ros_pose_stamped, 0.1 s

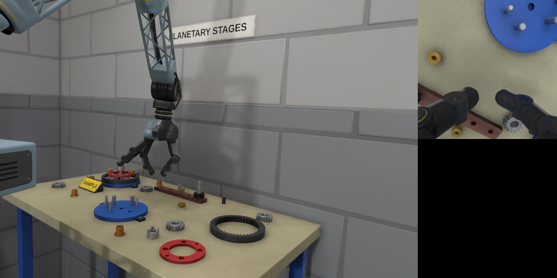R 699 -83 116, -2 7 -100, -21 98 7, 20, tips 0 -23 176, 30 123 158, 0 20 178, -30 124 158. Base. Camera -239 -569 348, 94 31 -11, 32 -95 5
pose: {position: {x: 0.6987, y: -0.0830, z: 0.1164}, orientation: {x: 0.104, y: -0.994, z: -0.036, w: 0.005}}
gripper: {position: 0.0200}
thumb: {thumb_x: 0.0000, thumb_y: -0.0229, thumb_z: 0.1756}
index: {index_x: 0.0303, index_y: 0.1229, index_z: 0.1582}
middle: {middle_x: 0.0000, middle_y: 0.0203, middle_z: 0.1779}
ring: {ring_x: -0.0303, ring_y: 0.1240, ring_z: 0.1577}
base: {forward: 0.0000, left: 0.0000, turn_left: 0.000}

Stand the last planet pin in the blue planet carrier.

pose: {position: {x: 0.7508, y: -0.1013, z: 0.1042}, orientation: {x: 0.104, y: -0.994, z: -0.039, w: 0.003}}
gripper: {position: 0.0215}
thumb: {thumb_x: 0.0000, thumb_y: -0.0239, thumb_z: 0.1756}
index: {index_x: 0.0303, index_y: 0.1238, index_z: 0.1575}
middle: {middle_x: 0.0000, middle_y: 0.0209, middle_z: 0.1780}
